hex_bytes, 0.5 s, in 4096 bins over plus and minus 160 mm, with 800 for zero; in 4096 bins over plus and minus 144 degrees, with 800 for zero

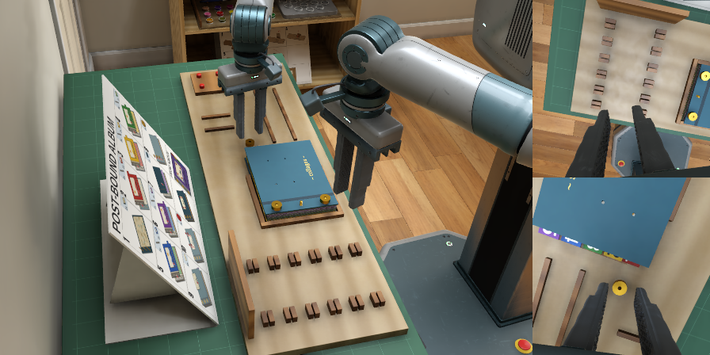R -13 859 1135, 0 100 0, -90 0 -43, 34. L 150 679 738, 0 100 0, -54 0 84, 29. Base. Camera 924, 2 66 75, 100 -3 0

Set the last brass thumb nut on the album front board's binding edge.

7EA7F293D800800800BC3800800800800800800C66800800800
